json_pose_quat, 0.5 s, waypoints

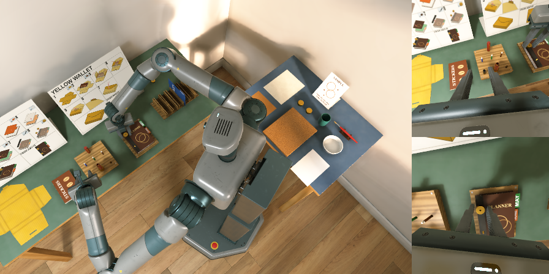R 615 39 49, 0 0 -100, -53 -85 0, 34. L 579 336 186, 58 -27 -77, -42 -91 0, 44. Base. Camera -71 398 1628, 19 -34 -92, -84 -54 3
{"right": {"position": [0.615, 0.039, 0.049], "rotation": [0.001, -0.961, 0.276, -0.001], "gripper": 0.034}, "left": {"position": [0.579, 0.336, 0.186], "rotation": [0.074, 0.918, -0.202, 0.333], "gripper": 0.044}, "base": [0.000, 0.000, 0.000]}

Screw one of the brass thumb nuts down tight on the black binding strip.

{"right": {"position": [0.613, 0.040, 0.049], "rotation": [-0.002, -0.945, -0.326, 0.001]}, "base": [0.000, 0.001, 0.000]}
